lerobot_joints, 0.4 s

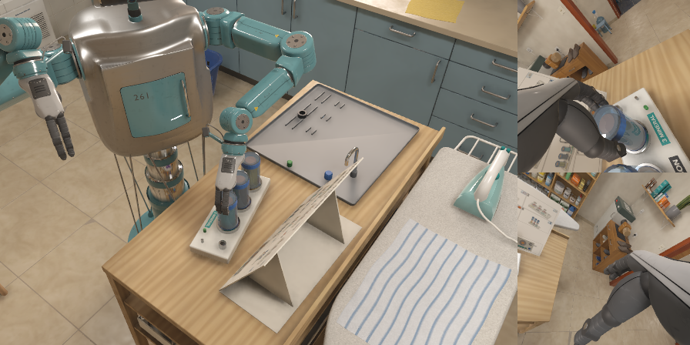R joints 106 52 -51 108 81 -112 49, 442 -273 443, 0 0 -100, 100 0 0, 96, tips 15 -12 123, 21 106 124, 4 106 125. L joints 101 33 -107 104 64 -49 50, 514 65 141, -1 0 -100, -83 55 1, 64, tips 15 -7 125, 24 -86 126, 6 -86 125. Torso joints 364. Base. Camera 1342 -221 1142, -63 29 -72, 43 90 0
{"right_j1.pos": 106.3, "right_j2.pos": 52.3, "right_j3.pos": -50.6, "right_j4.pos": 108.4, "right_j5.pos": 80.6, "right_j6.pos": -112.0, "right_j7.pos": 48.9, "right_grip.pos": 100, "right_thumb_x.pos": 15.0, "right_thumb_y.pos": -12.0, "right_thumb_z.pos": 123.1, "right_index_x.pos": 21.2, "right_index_y.pos": 105.6, "right_index_z.pos": 124.3, "right_middle_x.pos": 4.0, "right_middle_y.pos": 106.3, "right_middle_z.pos": 125.3, "left_j1.pos": 100.8, "left_j2.pos": 32.6, "left_j3.pos": -106.6, "left_j4.pos": 103.6, "left_j5.pos": 63.9, "left_j6.pos": -48.6, "left_j7.pos": 50.3, "left_grip.pos": 67, "left_thumb_x.pos": 15.2, "left_thumb_y.pos": -6.9, "left_thumb_z.pos": 124.6, "left_index_x.pos": 24.4, "left_index_y.pos": -85.9, "left_index_z.pos": 125.7, "left_middle_x.pos": 6.0, "left_middle_y.pos": -86.0, "left_middle_z.pos": 125.4, "t1.pos": 364.1, "forward.pos": 0.0, "left.pos": 0.0, "turn_left.pos": 0.0}

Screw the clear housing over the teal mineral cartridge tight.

{"right_j1.pos": 106.6, "right_j2.pos": 52.1, "right_j3.pos": -50.6, "right_j4.pos": 108.2, "right_j5.pos": 80.6, "right_j6.pos": -112.1, "right_j7.pos": 48.8, "right_grip.pos": 100, "right_thumb_x.pos": 15.0, "right_thumb_y.pos": -12.0, "right_thumb_z.pos": 123.1, "right_index_x.pos": 21.2, "right_index_y.pos": 105.6, "right_index_z.pos": 124.3, "right_middle_x.pos": 4.0, "right_middle_y.pos": 106.3, "right_middle_z.pos": 125.3, "left_j1.pos": 98.2, "left_j2.pos": 21.0, "left_j3.pos": -102.7, "left_j4.pos": 102.7, "left_j5.pos": 53.4, "left_j6.pos": -82.5, "left_j7.pos": 100.6, "left_grip.pos": 67, "left_thumb_x.pos": 15.3, "left_thumb_y.pos": -5.9, "left_thumb_z.pos": 124.5, "left_index_x.pos": 24.4, "left_index_y.pos": -86.1, "left_index_z.pos": 125.7, "left_middle_x.pos": 5.9, "left_middle_y.pos": -85.7, "left_middle_z.pos": 125.4, "t1.pos": 363.3, "forward.pos": 0.0, "left.pos": 0.1, "turn_left.pos": 0.0}
